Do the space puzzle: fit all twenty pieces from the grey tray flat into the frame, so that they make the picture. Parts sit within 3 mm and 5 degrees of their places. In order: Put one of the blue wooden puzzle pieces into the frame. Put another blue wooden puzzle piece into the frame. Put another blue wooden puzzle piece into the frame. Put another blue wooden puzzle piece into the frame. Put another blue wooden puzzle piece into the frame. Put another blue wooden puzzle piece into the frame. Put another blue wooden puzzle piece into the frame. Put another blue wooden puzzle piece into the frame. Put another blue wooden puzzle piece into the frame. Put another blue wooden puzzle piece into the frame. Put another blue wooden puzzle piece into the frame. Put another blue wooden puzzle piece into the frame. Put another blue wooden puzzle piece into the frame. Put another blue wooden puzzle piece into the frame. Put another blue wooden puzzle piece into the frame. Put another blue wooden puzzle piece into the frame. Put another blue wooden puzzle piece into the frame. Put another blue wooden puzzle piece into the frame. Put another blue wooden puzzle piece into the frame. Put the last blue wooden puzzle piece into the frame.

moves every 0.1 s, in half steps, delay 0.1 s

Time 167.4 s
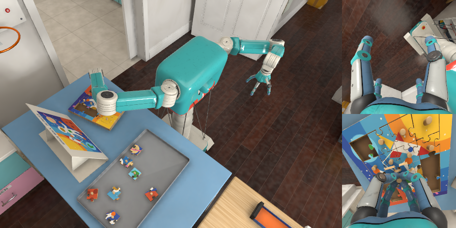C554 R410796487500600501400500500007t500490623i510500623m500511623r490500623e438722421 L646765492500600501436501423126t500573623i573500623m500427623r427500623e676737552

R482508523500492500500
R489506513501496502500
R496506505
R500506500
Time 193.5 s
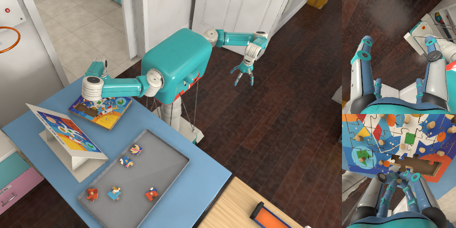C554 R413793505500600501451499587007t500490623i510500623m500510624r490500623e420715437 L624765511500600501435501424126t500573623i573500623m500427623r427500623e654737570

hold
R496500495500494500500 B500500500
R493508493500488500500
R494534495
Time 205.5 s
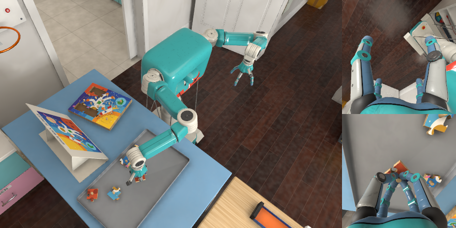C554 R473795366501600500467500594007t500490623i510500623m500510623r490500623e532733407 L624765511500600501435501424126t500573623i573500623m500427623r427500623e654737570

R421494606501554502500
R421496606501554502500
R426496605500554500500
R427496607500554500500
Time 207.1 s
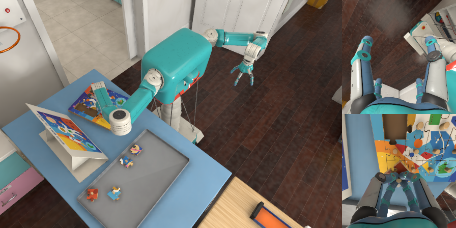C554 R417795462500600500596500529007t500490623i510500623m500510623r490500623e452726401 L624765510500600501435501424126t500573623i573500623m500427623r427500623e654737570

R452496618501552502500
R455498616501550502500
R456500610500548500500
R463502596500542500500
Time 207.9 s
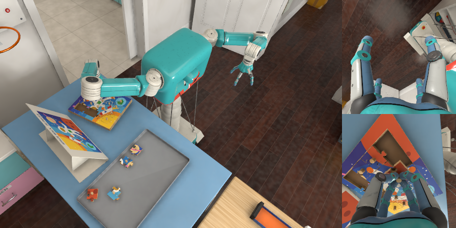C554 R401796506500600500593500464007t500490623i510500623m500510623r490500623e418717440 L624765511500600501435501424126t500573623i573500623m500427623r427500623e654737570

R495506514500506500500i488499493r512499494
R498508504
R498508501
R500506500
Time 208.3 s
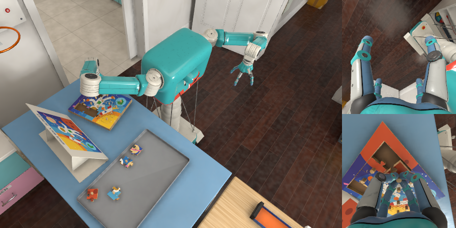C554 R400798509500600500591500459007t500490623i510500623m500510623r489500623e416717444 L624765511500600501435501424126t500573623i573500623m500427623r427500623e654737570

R500506500
R500504500
R500502500
hold
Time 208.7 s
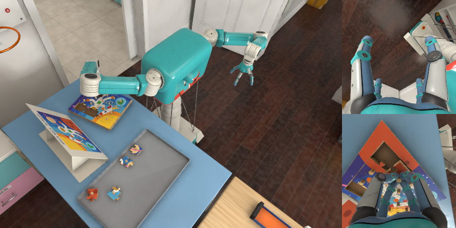C554 R400800509500600500591500459007t500490623i510500623m500510623r489500623e416717444 L624765511500600501435501424126t500573623i573500623m500427623r427500623e654737570

hold
R498498501
hold
R500498500i489499494m499487493r512499493
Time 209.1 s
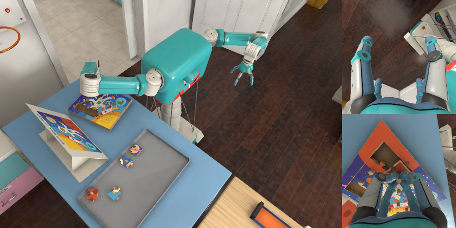C554 R400800509500600500591500459007t500490623i510500623m500510623r489500623e416718444 L624765511500600501435501424126t500573623i573500623m500427623r427500623e654737570

R503502498500496500500
R504504495500492500500
R502506496
R500508500
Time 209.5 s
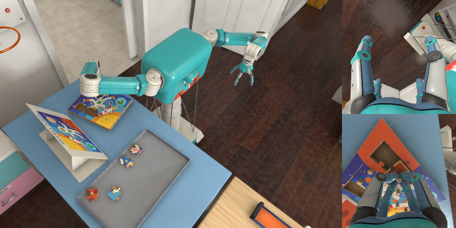C554 R400801509500600500593500462007t500490623i510500623m500510623r489500623e416718444 L624765511500600501435501424126t500573623i573500623m500427623r427500623e654737570

R501512502
R500514500
R500514500
R498512501i488499494m499487493r512499494
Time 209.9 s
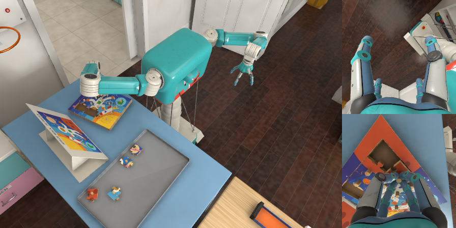C554 R400803509500600500593500463007t500490623i510500623m500510623r489500623e415718445 L624765511500600501435501424126t500573623i573500623m500427623r427500623e654737570

R498512501i488499494m499487493r512499494
R500512500i488499494m499487494r512499494
R500512500i488499493m499487493r512499493
R500510500i488499493m499487493r512499493
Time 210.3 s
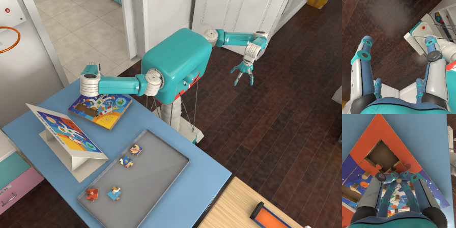C554 R400806509500600500593500463007t500490623i510500623m500510623r489500623e415719446 L624765511500600501435501424126t500573623i573500623m500427623r427500623e654737570

Ri488499493m499487493r512499493
R500502500i489499494m499488493r512499494
Ri489499494m499488493r512499494
Ri489499494m499488493r512499494
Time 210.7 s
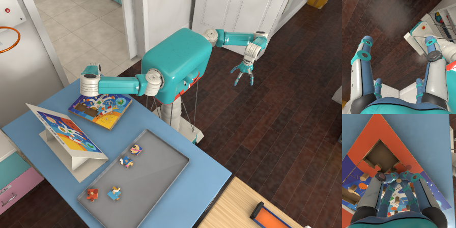C554 R400808509500600501593500463007t500490623i510500623m500510623r489500623e415720446 L624765511500600501435501424126t500573623i573500623m500427623r427500623e654737570

Rt500506497i491499495m499491495r509499495
Rt500502499i497500499m500497499r503500499
R500500500t500499500i501500500m500501500r499500500
Rt500498500i502500500m500502500r498500500
R499498498t500497500i503500500m500503500r497500500
R499496498t500496500i504500500m500504500r496500500
R500492500t500492500i508500500m500508500r493500500
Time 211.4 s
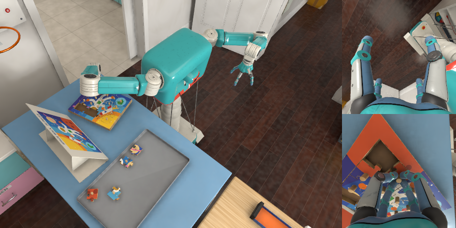C554 R400808509500600500593500463011t500487623i512500623m500512623r487500623e415720446 L624765511500600501435501424126t500573623i573500623m500427623r427500623e654737570

R500486503t500494500
R498480501
R500472500
R500466497500498500500
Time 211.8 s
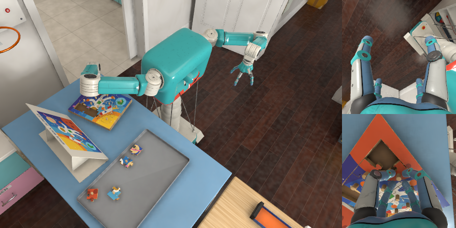C554 R400805509500600500593500463025t500481623i519500623m500519623r481500623e415719445 L624765511500600501435501424126t500573623i573500623m500427623r427500623e654737570

R500466490502496499500
R501472477500492500500
R504484455500486500500
R507494431500480500500
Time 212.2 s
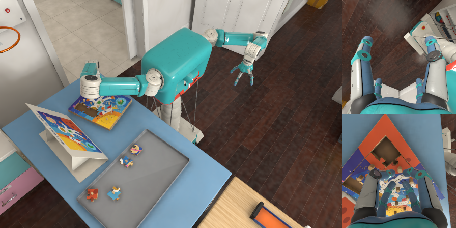C554 R400799506500600501594500466026t500480623i520500623m500520623r480500623e417718441 L624765511500600501435501424126t500573623i573500623m500427623r427500623e654737570

R512500407499472498500
R519500393499468498500
R527500384500464500500
R534500382500462500500e591526397
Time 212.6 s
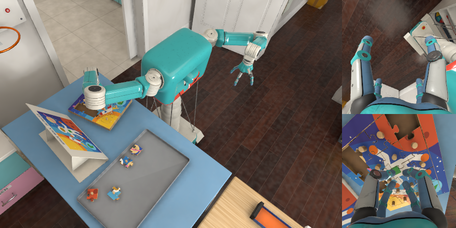C554 R403798488500600501599500484026t500480623i520500623m500520623r480500623e427719424 L624765511500600501435501424126t500573623i573500623m500427623r427500623e654737570

R544500382499462498500e603532404
R550500385500462497500e616530414
R556500386499462498500e628524425
R561500390499462498500
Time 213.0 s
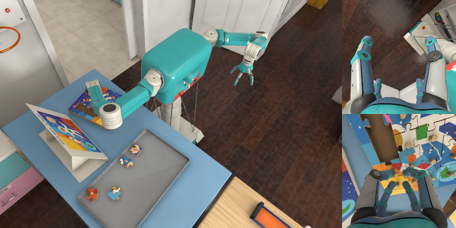C554 R411799462500600501599500512026t500480623i520500623m500520623r480500623e448725403 L624765511500600501435501424126t500573623i573500623m500427623r427500623e654737570

R564498394500462500500
R568498397499462498500
R573500396499462498500
R574500397499462498500
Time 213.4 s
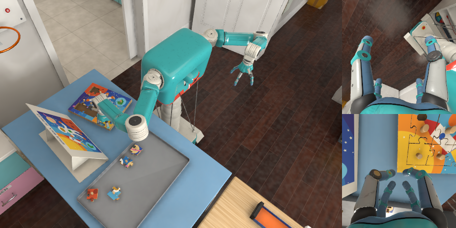C554 R425799439500600501592499540026t500480623i520500623m500520623r480500623e479729393 L624765511500600501435501424126t500573623i573500623m500427623r427500623e654737570

R574500397499462498500
R571498397499462498500e622504526
R567500395500460500500e609504532
R562500394500462500500e588500533
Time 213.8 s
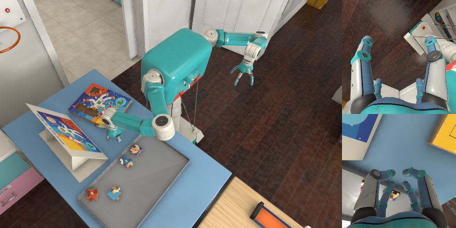C554 R440799416500600501577499564026t500480623i520500623m500520623r480500623e508729395 L624765511500600501435501424126t500573623i573500623m500427623r427500623e654737570

R557500387499462498500
R545500384499462498500
R528500381499462498500
R511498379499462498500
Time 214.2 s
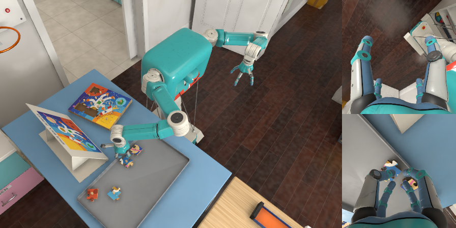C554 R452799392500600501555499583026t500480623i520500623m500520623r480500623e522729401 L624765511500600501435501424126t500573623i573500623m500427623r427500623e654737571

R485500380499462498500
R461500385499462498500
R436500394499462498500
R417498409497462500500e388518465
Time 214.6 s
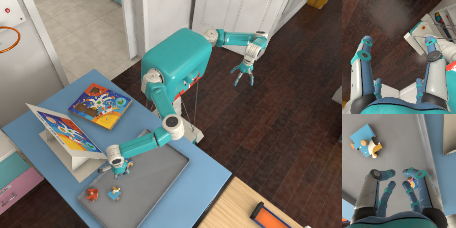C554 R450799366500600502529498596026t500480623i520500623m500520623r480500623e514733397 L624765511500600501435501424126t500573623i573500623m500427623r427500623e654737571

R405498426497464500500e377512473
R401500441497466500500
R407500456497470500500
R418502468499474498500
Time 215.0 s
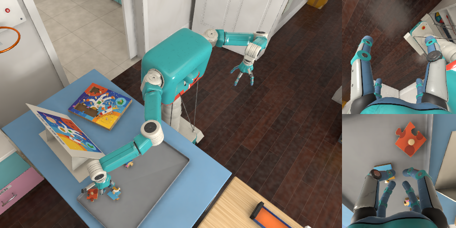C554 R431800349500600501503499600026t500480623i520500623m500520623r480500623e489737391 L624765510500600501435501424126t500573623i573500623m500427623r427500623e654737570

R439500480497482500500
R455502488497488500500
R473502493498492501500
R482502496500496500500
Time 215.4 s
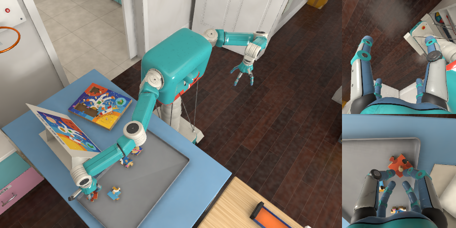C554 R418801344500600501488499599026t500480623i520500623m500520623r480500623e470741392 L624765511500600501435501424126t500573623i573500623m500427623r427500623e654737570

hold
hold
hold
hold
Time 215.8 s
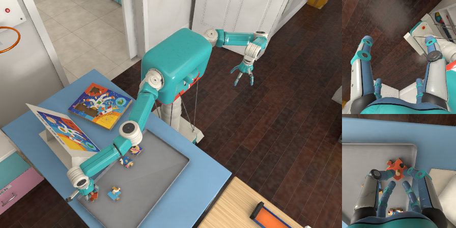C554 R416801343500600501486499599026t500480623i520500623m500520623r480500623e467742393 L624765511500600501435501424126t500573623i573500623m500427623r427500623e654737570

hold
hold
hold
R500500500
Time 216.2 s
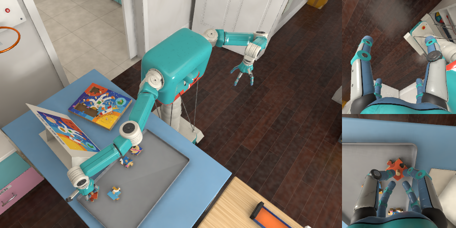C554 R416801343500600501486499599026t500480623i520500623m500520623r480500623e467742393 L624765511500600501435501424126t500573623i573500623m500427623r427500623e654737570

hold
R498498501
hold
R500502503
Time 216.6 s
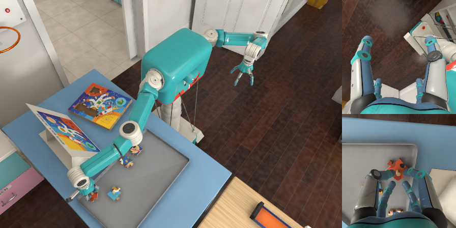C554 R416801343500600501486499599026t500480623i520500623m500520623r480500623e467742393 L624765511500600501435501424126t500573623i573500623m500427623r427500623e654737570

R504514505
R504524505
R502528503e507524500
R500524503t500505500i495500500m500494500r505500500e503526500
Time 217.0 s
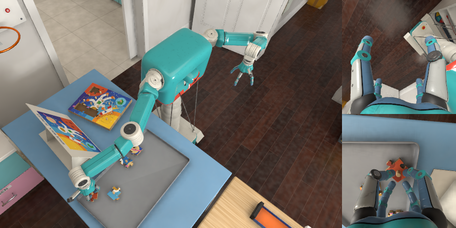C554 R416804344500600501486499599026t500480623i520500623m500520623r480500623e468744393 L624765511500600501435501424126t500573623i573500623m500427623r427500623e654737570

R498518501e502520503
R498510501i495500500r505500500e498514501
Rt500505500i494500500m500494500r505500500
Rt500505500i494500500m500494500r505500500
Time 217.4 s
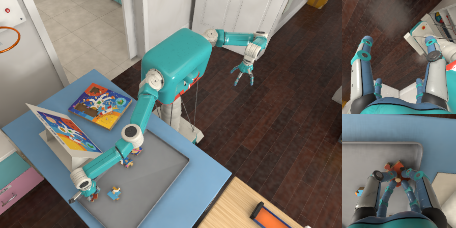C554 R416809344500600501486499599017t500485623i516500623m500515624r484500623e468748393 L624765511500600501435501424126t500573623i573500623m500427623r427500623e654737570

Ri494500500m500494500r505500500
Rt500505500i494500499m500493499r506500500
Rt500500499i494500500m500498499r501500500
Rt500503498i495500497m500494497r505500497
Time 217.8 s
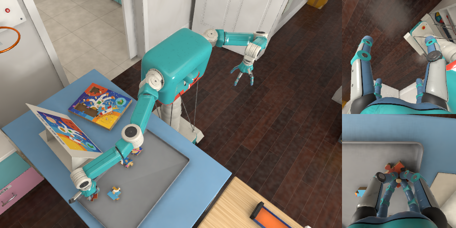C554 R416809344500600501486499599009t500489624i511500624m500511624r488500624e468748393 L624765511500600501435501424126t500573623i573500623m500427623r427500623e654737570

R500494500t500507496i490500494m500489494r510500494
R500484500t500509495i488500492m500486492r514500492
R498470501t500508496
R498456501
